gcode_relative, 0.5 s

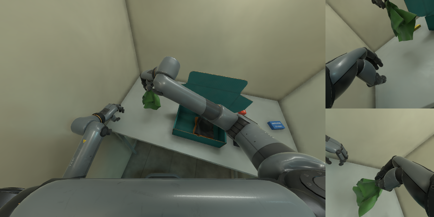R 554 84 266, 12 11 -99, 72 67 16, 0, tips 16 37 124, 24 50 125, 6 48 124, -14 43 56. L 476 262 120, 32 -10 -94, -90 27 -33, 29, tips 17 -24 123, 26 -70 125, 6 -70 125, -15 -70 121. Base. Head 0 54. Camera 123 0 678, 58 0 -81, 0 -100 0

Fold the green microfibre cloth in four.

T2 G91 G1 X0.0 Y0.0 Z0.0 A0.0 B0.0 C0.0 S29.5
